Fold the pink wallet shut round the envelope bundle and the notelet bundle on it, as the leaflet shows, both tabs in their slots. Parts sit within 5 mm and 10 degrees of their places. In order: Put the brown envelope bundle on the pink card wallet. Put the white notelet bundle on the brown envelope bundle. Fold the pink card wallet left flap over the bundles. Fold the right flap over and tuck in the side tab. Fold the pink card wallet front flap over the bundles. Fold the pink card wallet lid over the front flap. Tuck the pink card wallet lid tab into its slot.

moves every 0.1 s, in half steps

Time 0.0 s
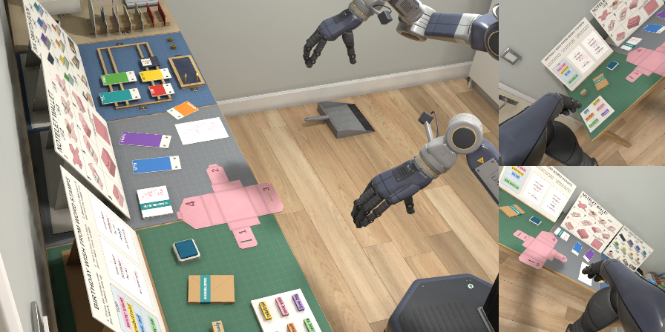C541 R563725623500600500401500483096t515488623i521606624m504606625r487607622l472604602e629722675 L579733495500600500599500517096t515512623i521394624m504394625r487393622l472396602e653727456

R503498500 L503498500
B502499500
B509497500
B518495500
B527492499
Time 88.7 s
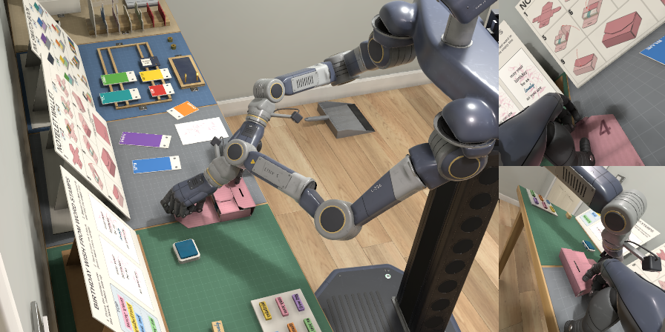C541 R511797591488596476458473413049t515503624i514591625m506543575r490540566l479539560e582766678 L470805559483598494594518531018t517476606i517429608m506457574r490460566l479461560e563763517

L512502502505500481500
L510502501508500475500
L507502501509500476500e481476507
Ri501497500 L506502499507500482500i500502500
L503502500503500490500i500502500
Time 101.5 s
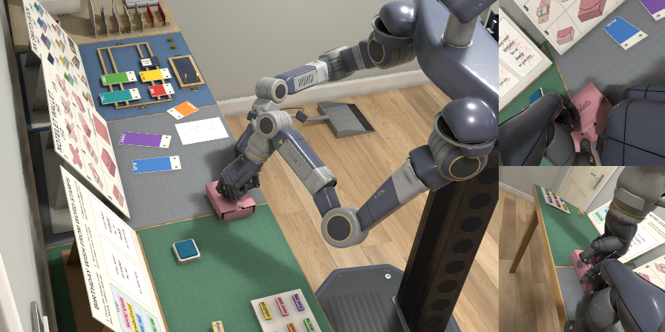C541 R516798591494599485462484409048t515503624i515589626m506543575r490540566l479539560e579763679 L508796571518598506593481531019t517477607i517428608m506457574r490460566l479461560e567768516

hold
R496488499499494502500i498506499
R493476502496486502500
R483474502496478502500i499506499
R474482497497474500500i500502500 Li500501500
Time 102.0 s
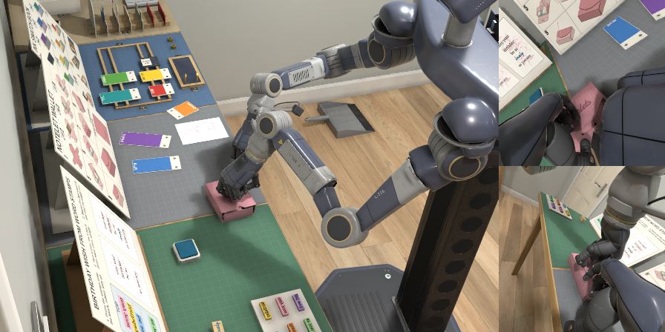C541 R514794591495598482472481406051t515503624i514595625m506543575r490540566l479539560e575761680 L508796571518598506593480531019t517477607i517430608m506457574r490460566l479461560e567768516

R468492492497472500500i501497501
R465496489496470502500i501496501 L504504498
R466496487494470501500i501497500
R465496486497470500500 Li500498501
R468498489497474500500e446478471 Li499498501
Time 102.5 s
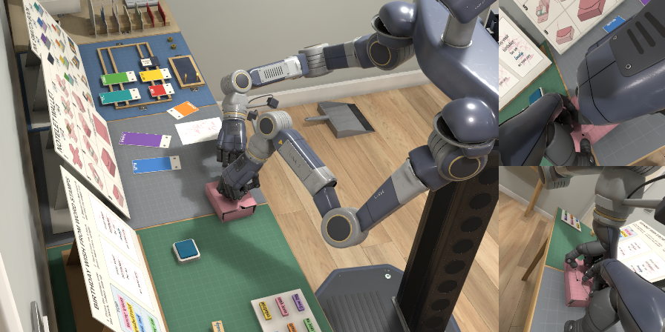C541 R504793588500598478499478402049t515503624i515591625m506543575r490540566l479539560e560757673 L508796571519598506593480531018t517477607i517431607m506457574r490460566l479461560e567768516

R475498490497480500500
R484502492499484502500 Li499497501
R491510492500484500500
R497516495500488500500
R500516497
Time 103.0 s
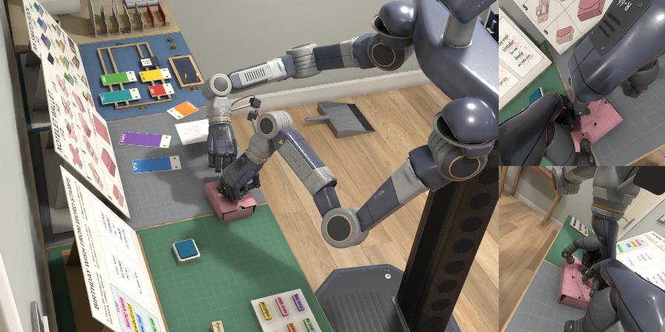C541 R499795586504597477515476404049t515503624i515591625m506543575r490540566l479539560e552754667 L508796571519598506593480531018t517477607i517430607m506457574r490460566l479461560e567768516

R503510500 L503496497
L503486497i499497502
L495480491498496509500i500499501
Ri500499501 L488480480495492519500i500501500
L486482473491490524500i500502499e501498483
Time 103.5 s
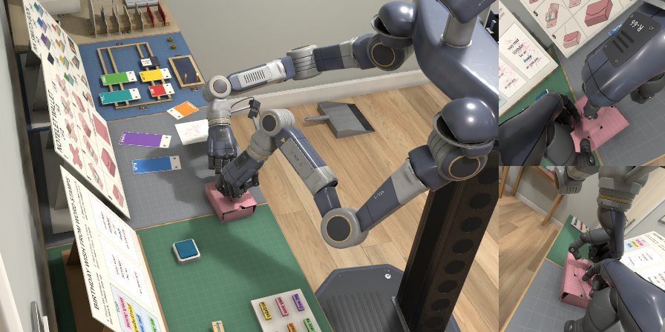C541 R499796586504597476516476404050t515503624i515592625m506543575r490540566l479539560e553755666 L507793569512599505593487534020t517477607i516428609m506457574r490460566l479461560e567768515

Ri500498500 L485486472490490525500
L489490478493494518500
hold
L501498498
hold
Lt500501500i500498500
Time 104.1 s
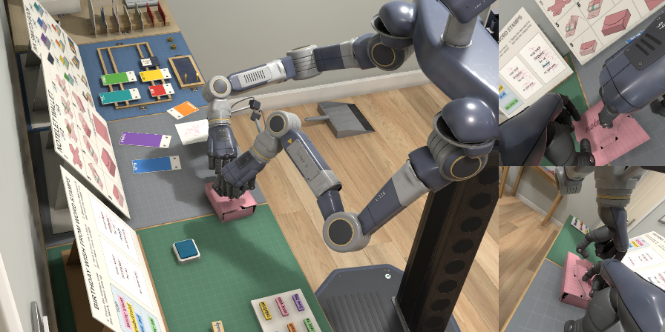C541 R500796586504597476516476404049t515503624i515591625m506543575r490540566l479539560e553755666 L504791564500600500592500539019t517477607i517429608m506457574r490460566l479461560e568768512

Ri500498501 Lt498510503i498490503
Lt498514511i498483515
Ri500497501 Lt499519516i499479517
Lt500524512i500477509
Lt501519505i501485501
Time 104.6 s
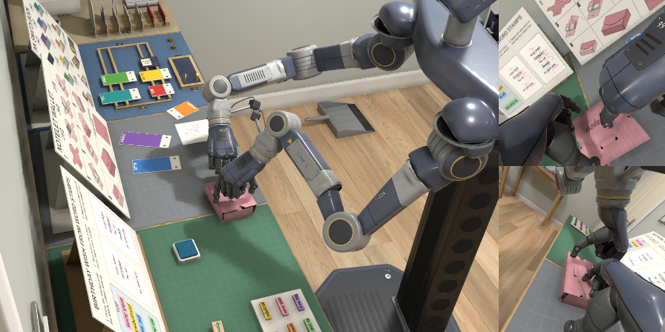C541 R500796586504597476516476404049t515503624i515591626m506543575r490540566l479539560e553755666 L504791564500600500592500539061t516504624i515399625m506457574r490460566l479461560e568768513

Lt500511500
Lt499505499i500498499
Ri501498500 Li500499500
Ri501498499
hold
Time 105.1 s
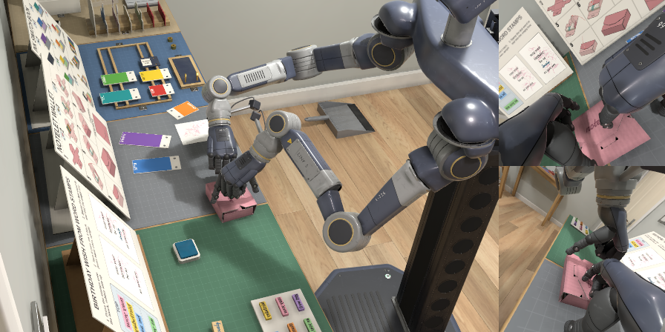C541 R500796586504597476516476404049t515503624i515591625m506543575r490540566l479539560e553755666 L504791564500600500592500539071t515512623i515395624m506457574r490460566l479461560e568768513

hold
hold
hold
Ri500497501
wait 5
Ri500497501
hold
hold
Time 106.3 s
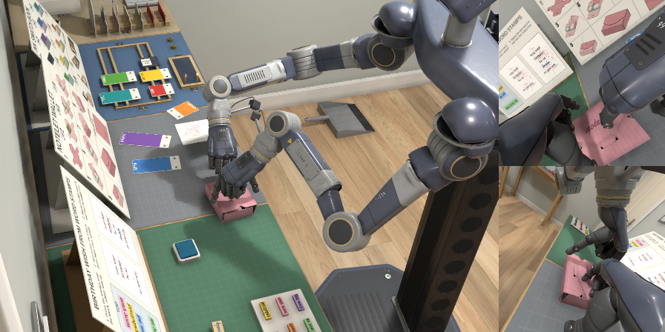C541 R500796586504597476516476404049t515503624i515591626m506543575r490540566l479539560e553755666 L504791564500600500592500539071t515512623i515394624m506457574r490460566l479461560e568768513

Ri500497500
hold
hold
hold
Ri500497500
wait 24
L506508502
L508516506
L506520505
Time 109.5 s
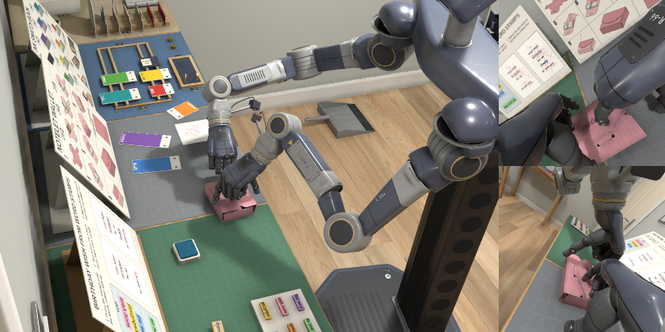C541 R500796586504597476516476404049t515503624i515591625m506543575r490540566l479539560e553755666 L504793565500600500592500539071t515512623i515394624m506457574r490460566l479461560e569769513

L503520500
L503518497
L501514498500498500500
R501498498
R501494498 L503502500
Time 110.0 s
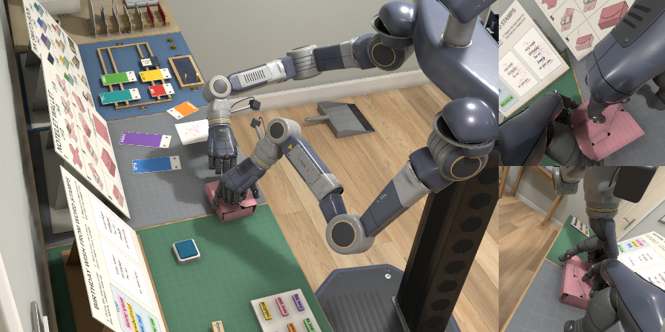C541 R500796586504597477516476404049t515503624i515590625m506543575r490540566l479539560e553754666 L504797565500600500592500540072t515512623i515394623m506457574r490460566l479461560e570770513

R501490498
R503490500
R503494500i500499500 Li500502501
hold
hold
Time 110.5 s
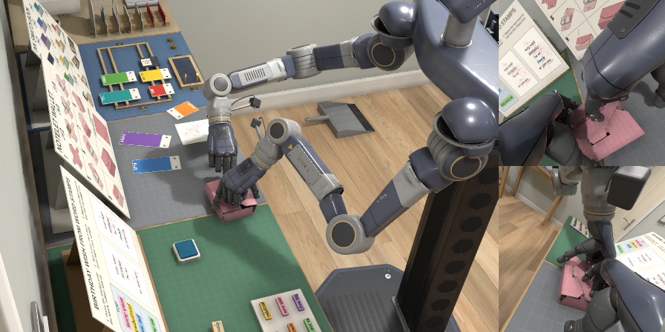C541 R500794586504597477516476404048t515503624i515590625m506543575r490540566l479539560e552754667 L505797565500600500592500540072t515512623i515394624m506457574r490460566l479461560e570770513

hold
Ri501500500
Lt500493502i500502501
Lt500489503i500506502m500500499r500499498l500500499
L501498498t500485503i500510503m500500497r500500497l500500497
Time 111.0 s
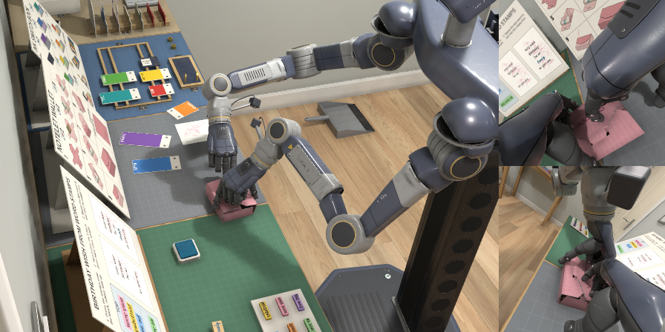C541 R500794586504597477516476404049t515503624i516590625m506543575r490540566l479539560e552754667 L505797565500600500592500540067t515508624i515395624m506457574r490460566l479461559e570770513

Ri499500500 Lt500487502i500512503l501500497
Lt500490501i500512503m500500497r500500497
R501498498 Lt500493500i500510502m500500497r500500497l501499497
L501500498t500492500i500510502m500500497
Ri499500501 Lm500500497r500500497l500500498
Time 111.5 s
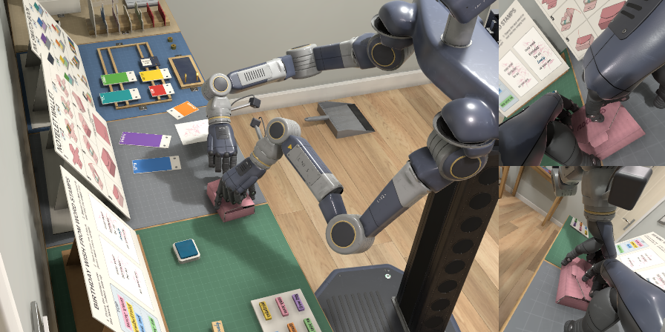C541 R500794586504597477516476404049t515503624i515590625m506543575r490540566l479539560e552754667 L504797565500600500592500540056t515500625i515402626m506456568r491460561l479460555e570770513

L501500498t500491501m500500497l500500498
Li501507502m500500497r499500497l500500498
Lt500492501i501506502m500500497r499499498l500499498
Ri500500499 Li501508502
Ri501501499 Lt500491501m500499498r500499499l500499499
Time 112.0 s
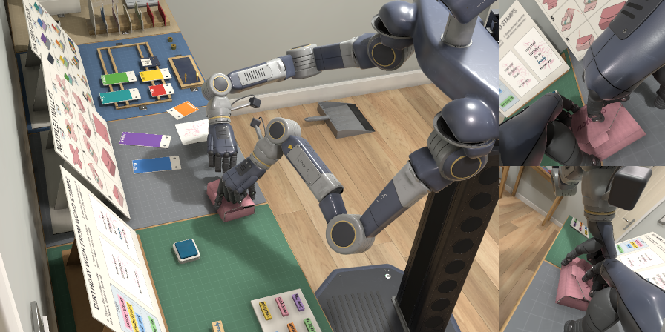C541 R500794586504597477516476404049t515503624i514590626m506543575r490540566l479539560e552754667 L504797565499600500592501540056t515501625i515402626m506456564r490459558l479460552e570770513

R503500497 Lt500495500i500505501m500499500
R507498495 Lt500499500i500499500m500500501r500501500l500501500
R512498492 L504500501t500501500i500498499l500501501
R512498492
R509498492
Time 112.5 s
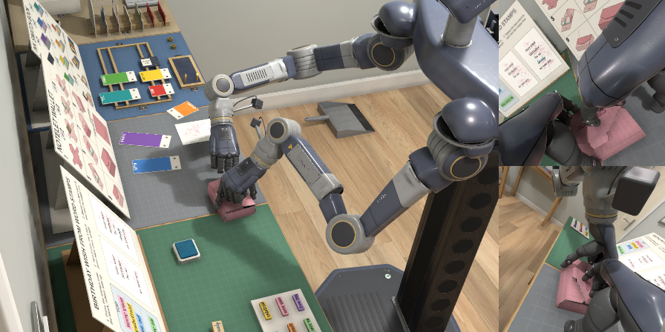C541 R501794585504597477516476404049t515503624i515591625m506543575r490540566l479539560e553754667 L504797565499600500592501540059t515503625i515401626m506456565r490460558l478460552e570770513

hold
Ri500499500 Li500498500
Li500497499
hold
Lt500506499i500497499m500500502r500500501l501500501
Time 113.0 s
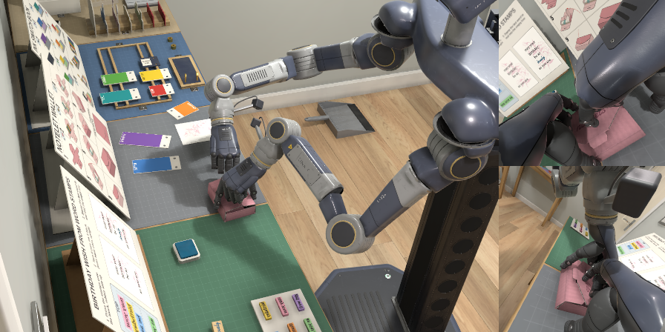C541 R501794584504597477516476404049t515503624i515591625m506543575r490540566l479539560e553754667 L505797566500600500592500540061t515503625i515399625m506456565r490460558l478460552e570770513

L504500498t501508498i500497499m500501505r500500503
L506500499t500508498i500497499m500500506r500501504l501501505
L506498499t500504499i500497499m500500506r500499505
L507498501m500500504r500499504
L507498501m500500503r500499503l500500502
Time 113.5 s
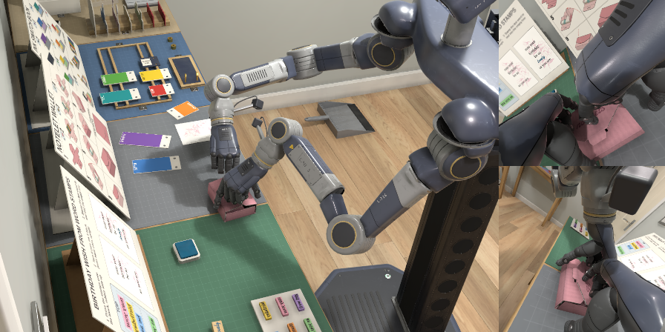C541 R501794584504597477516476404049t515503624i515591625m506543575r490540566l479539560e553754667 L505797566500600500592500540071t515512623i515395624m506457572r490460563l479461557e571771513

L506498502r500500502l500500502
Lr500500502
hold
L501500498
hold
Ri500498501
hold
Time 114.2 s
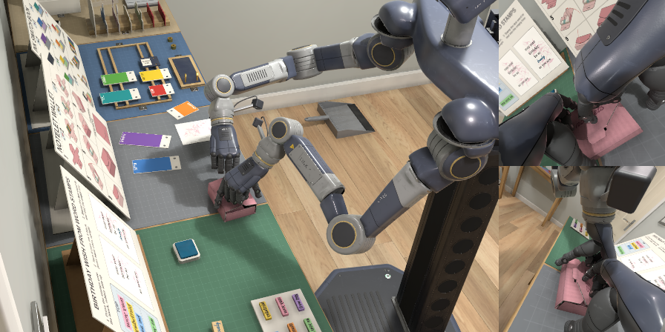C541 R501794584504597477516476404049t515503624i515591626m506543575r490540566l479539560e553754667 L506797566500600500592500540071t515512623i515395624m506457574r490460566l479461559e571771513

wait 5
Ri500499500
hold
R503498500i500499499
R512498502
R517496504
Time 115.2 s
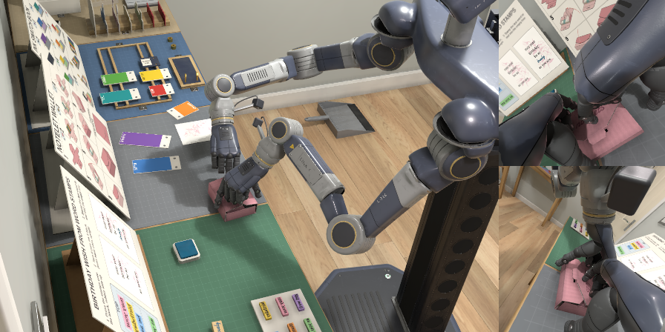C541 R502794585504597477515476404049t515503624i515590625m506543575r490540566l479539560e553755667 L506797566500600500592500540071t515512623i515395624m506457574r490460566l479461559e571771513

R522496505i501500500e508498512
R522498505
R517498504
R514500502
R510502501
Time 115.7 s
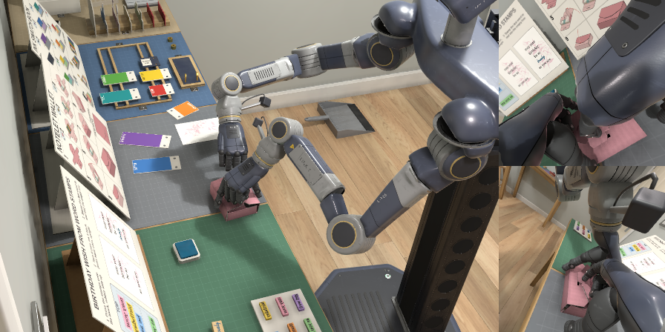C541 R507793586504597477515476404049t515503624i515591625m506543575r490540566l479539560e557755670 L506797566500600500592500540071t515512623i515395624m506457574r490460566l479461559e571771513

R507502501
Ri500499501
hold
hold
hold
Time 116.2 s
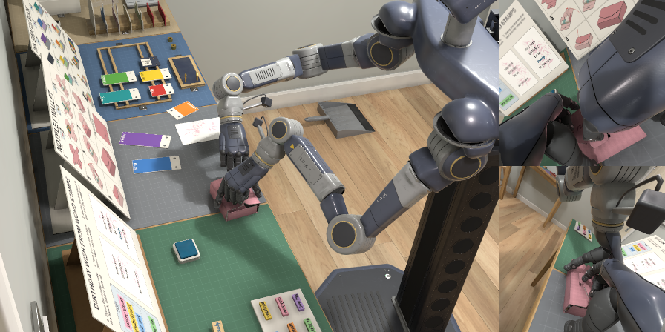C541 R507794586504597477515476404049t515503624i515591626m506543575r490540566l479539560e557756671 L506797566500600500592500540072t515512623i515395624m506457574r490460566l479461559e571771513

hold
Lt501500500
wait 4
Lt499500500
Ri500500499
L503498500
R506500499 L507498501
R509500502 L513498503
R510500503
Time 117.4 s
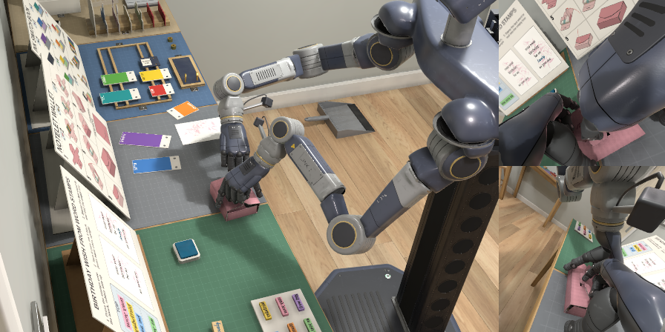C541 R508794587504597477516476404049t515503624i515591625m506543575r490540566l479539560e558756671 L507797566500600500592500540072t515513623i515395624m506457574r490460566l479461559e571771514

R509500502
R506500499i500499501
R504498498
hold
hold
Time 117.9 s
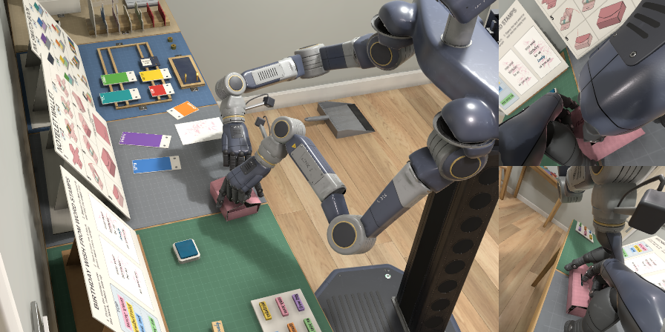C541 R509794587504597477516476404049t515503624i515591626m506543575r490540566l479539560e559756671 L507797567500600500592500540072t515512623i515394623m506457574r490460566l479461559e571771514

hold
Li501500500
hold
hold
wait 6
Ri499500499
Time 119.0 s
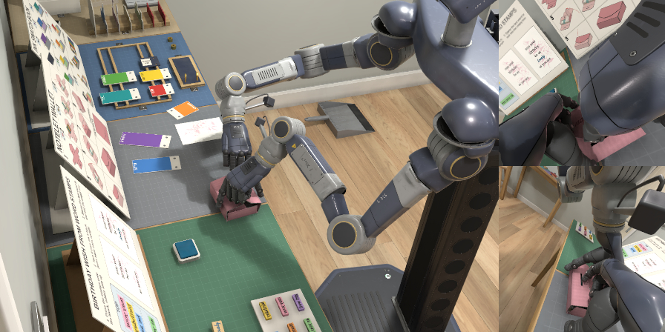C541 R509794587504597477516476404049t515503624i515591626m506543575r490540566l479539560e559756671 L507797567500600500592500540072t515513623i516394623m506457574r490460566l479461559e571771514

hold
hold
hold
Li499501500
Ri500499501
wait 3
Li500501500
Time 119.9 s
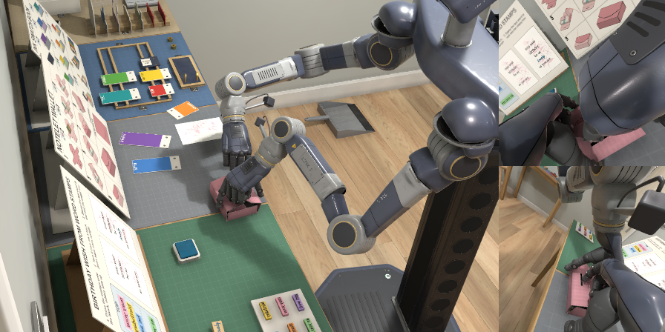C541 R509794587504597477516476404049t515503624i515591626m506543575r490540566l479539560e559756671 L507797567500600500592500540072t515513623i515394623m506457574r490460566l479461559e571771514

Ri501499500 Li500502500
Li501504501
Li501505502
Li501506502
Li500507502
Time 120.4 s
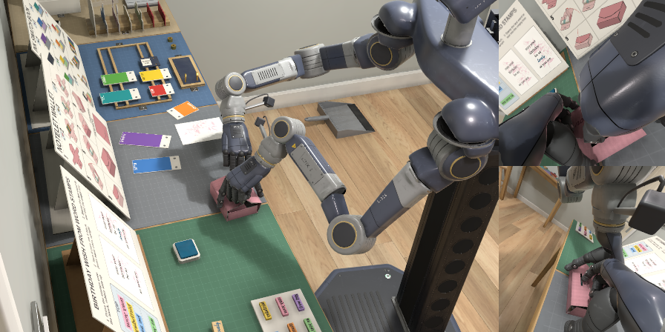C541 R509794587504597477516476404049t515503624i516590626m506543575r490540566l479539560e559756671 L507797567500600500592500540070t515513623i516398624m506457574r490460566l479461559e571771514

Li500508502
Ri499500500 Li500508502
Li500507502
R501500498 Li500507502
hold
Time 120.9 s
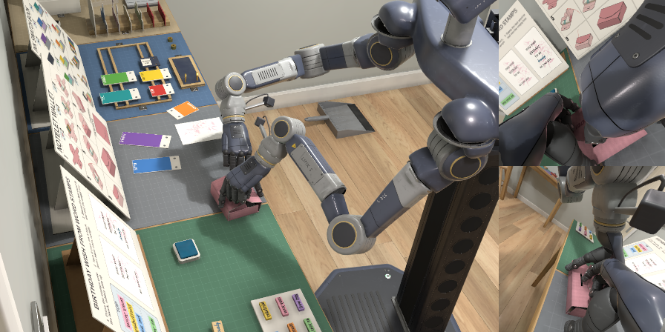C541 R509794587504597477516476404048t515503624i516589626m506543575r490540566l479539560e559756671 L507797566499600500592501540068t515513623i515402626m506457574r490460566l479461559e571771514

hold
Ri498502500 Li501505501
hold
Li501504500
Ri499501499 Li501503500
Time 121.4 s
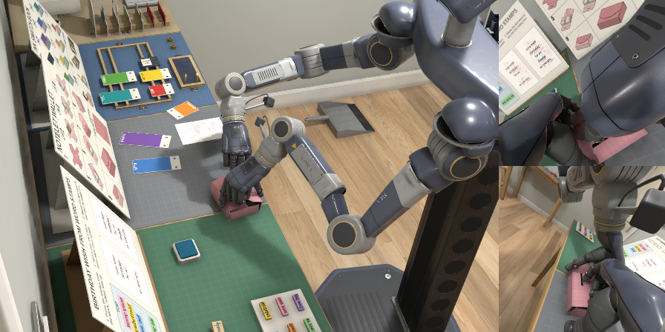C541 R509794587504597477516476404049t515503624i514591626m506543575r490540566l479539560e559756671 L507797566499600500592501540068t515513623i515404626m506457574r490460566l479461559e571771514

hold
Ri500501499 Lt500499500
hold
Li500504501
L503500500
Li500505501
Ri500500501
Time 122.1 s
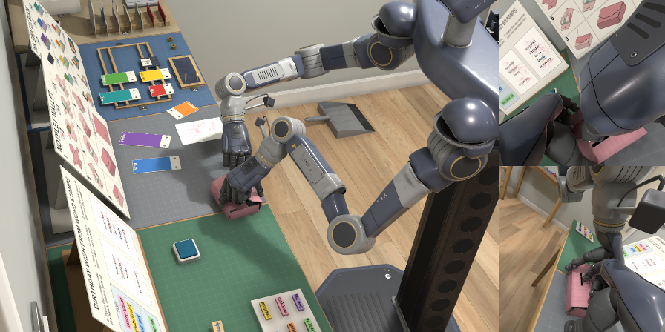C541 R509794587504597477516476404049t515503624i515591625m506543575r490540566l479539560e559756671 L507797567500600500592501540067t515512623i515403626m506457574r490460566l479461559e571771514

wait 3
Li501505501
Lt501499500
hold
hold
Lt500499500
Lt500498500
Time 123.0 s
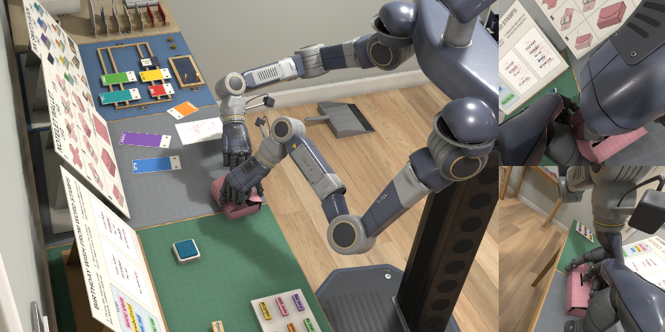C541 R509794587504597477516476404049t515503624i515591626m506543575r490540566l479539560e559756671 L507797567500600500592501540066t516512622i516404626m506457574r490460566l479461559e571771514

Lt500497500
Ri500500499 Lt500496501
hold
Lt500497501
hold
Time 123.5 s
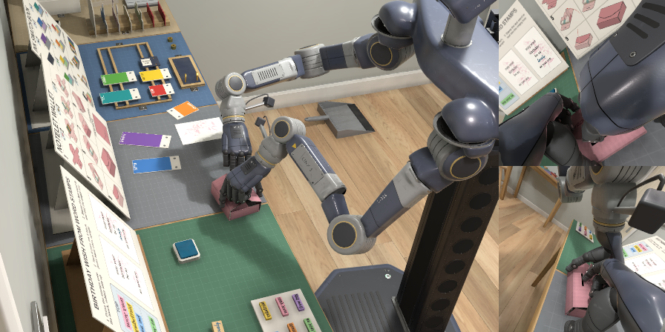C541 R509794587504597477516476404049t515503624i515591625m506543575r490540566l479539560e559756671 L507797567500600500592501540064t516509623i516404626m506457574r490460566l479461559e571771514

Lt499499500
hold
Ri500500501
Lt500499500
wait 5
Li500505501
hold
Ri499500499
hold
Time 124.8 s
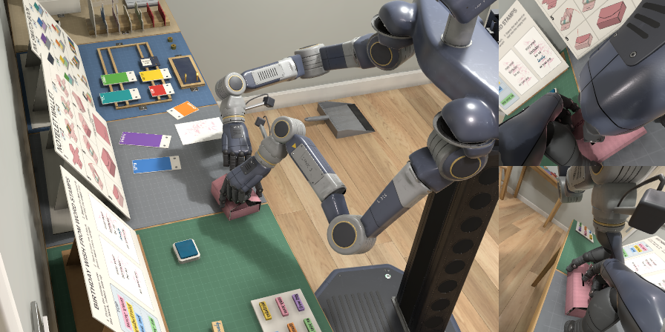C541 R509794587504597477516476404049t515503624i515590626m506543575r490540566l479539560e559756671 L507797567500600500592501540062t516508623i515404626m506457574r490460566l479461559e571771514

hold
hold
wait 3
Ri500501501
hold
Li500504501
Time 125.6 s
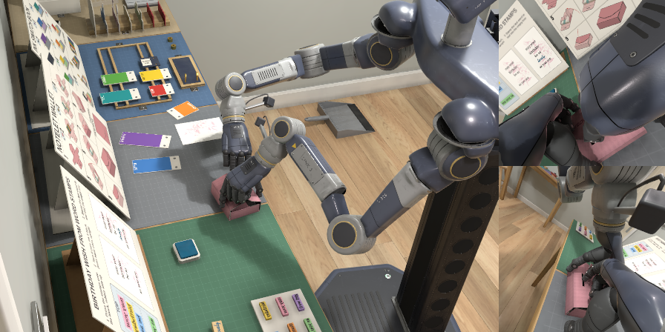C541 R509794587504597477516476404049t515503624i515591626m506543575r490540566l479539560e559756671 L507797567500600500592501540062t516508623i515404626m506457574r490460566l479461559e571771514

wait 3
Ri499500499
Lt500499500
Lt501499500i501503501
hold
hold
Lt501500500i500503500
Li500502500
Li500501500
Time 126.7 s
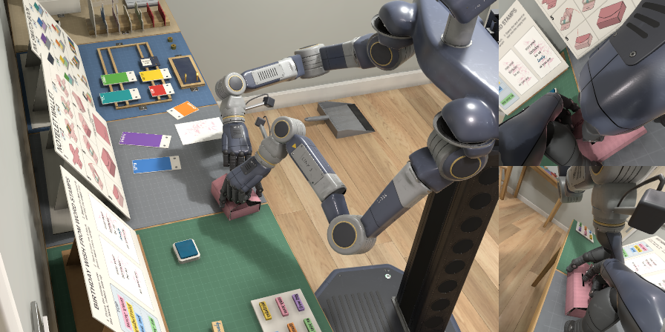C541 R509794587504597477516476404049t515503624i515591625m506543575r490540566l479539560e559756671 L507797567500600500592500540062t517508623i516404626m506457574r490460566l479461559e571771514

Ri500500501 Lt502500500
hold
hold
Ri500499500
hold
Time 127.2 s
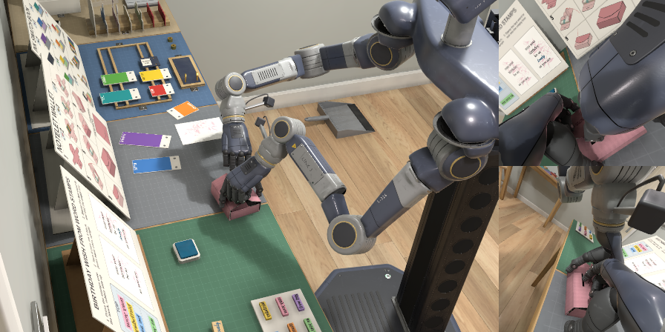C541 R509794587504597477516476404049t515503624i515591626m506543575r490540566l479539560e559756671 L507797567500600500592500540063t518508623i516403626m506457574r490460566l479461559e571771514

hold
Ri500500499 Li499502500
hold
hold
hold
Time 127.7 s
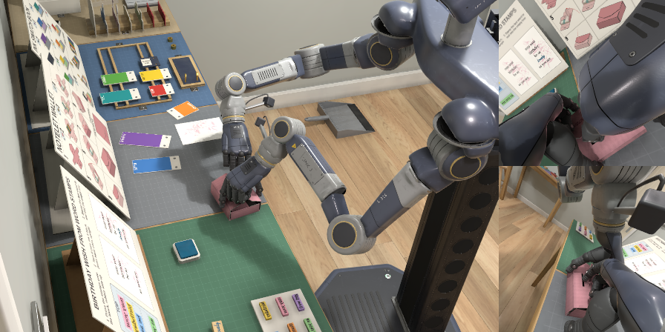C541 R509794587504597477516476404049t515503624i515590625m506543575r490540566l479539560e559756671 L507797567500600500592500540063t519508623i515403626m506457574r490460566l479461559e571771514

Lm500500501
Li500502501
hold
Ri500500501
Li501503500
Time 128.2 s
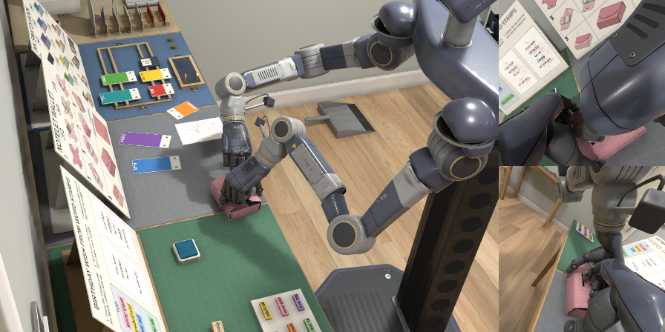C541 R509794587504597477516476404049t515503624i515591625m506543575r490540566l479539560e559756671 L507797567500600500592500540063t519508623i515403626m506457575r490460566l479461559e571771514

hold
Li501502500
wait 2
Li500502501
Ri499501499 Li500503501
hold
Lm500499500
hold
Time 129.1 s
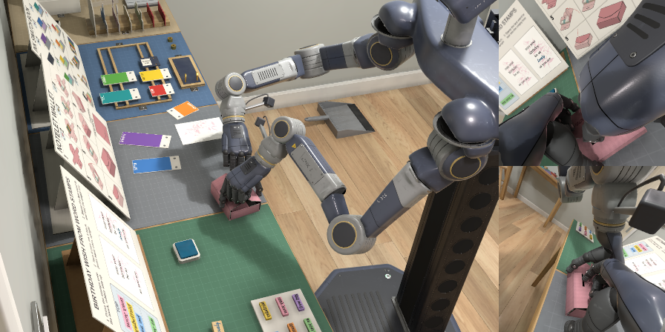C541 R509794587504597477516477404049t515503624i515591625m506543575r490540566l479539560e559756671 L507797567500600500592500540063t519508623i516403626m506456574r490460566l479461559e571771514

hold
hold
hold
Li500502500m500501500
hold
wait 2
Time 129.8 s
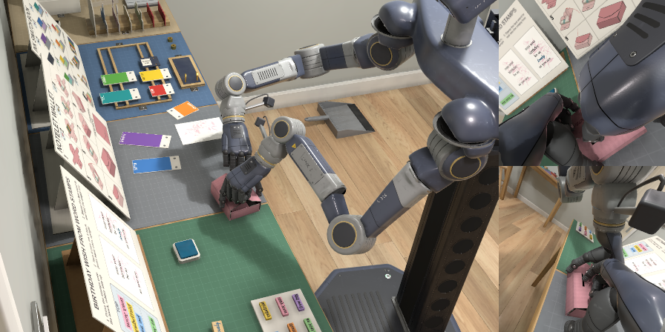C541 R509794587504597477516477404049t515503624i515591625m506543575r490540566l479539560e559756671 L507797567500600500592500540063t519508623i515404626m506456574r490460566l479461559e571771514

Ri500500501 Li500502501
hold
Li500503501
Ri500501500
hold
Li500502500
Ri500501499 Lt499496502i500505501
L503500500t499492503i500508502
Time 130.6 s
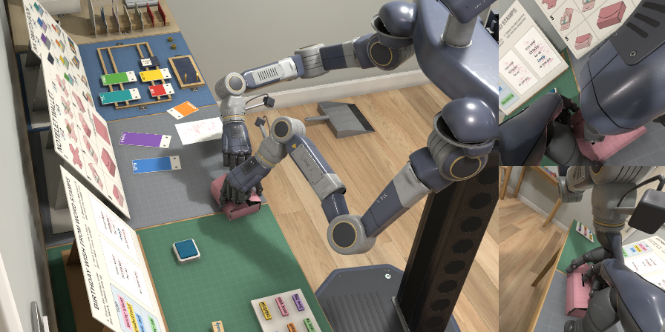C541 R509794587504597477516476404049t515503624i515591626m506543575r490540566l479539560e559756671 L507797567500600500592500540063t519508623i515404626m506457574r490460566l479461559e571771514

L502504501t499492503
L502506501t499494502i500505501
L503508503t498494501i500504501m500500499r500500499
L503508503t499490501i501507501m500500497r500500497l500499498
Lt499485501i501513502m500500497l501500497
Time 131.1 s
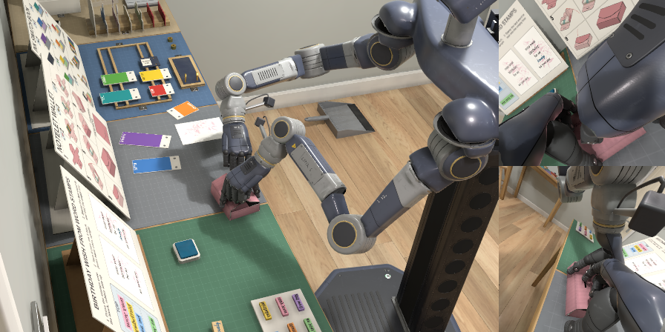C541 R509794587504597477516477404049t515503624i515591625m506543575r490540566l479539560e559756671 L507798567499600500592501540058t516503625i514404627m506457573r490460565l479461559e571771514

L502506501m500500497r500500497l501500497
Ri499500500 Lt500487501m500500497r500500497l501500498
Li501512501m500500497r500500497l500500498
Ri499500500 Lt501487501m500500497r500500497l500500498
hold
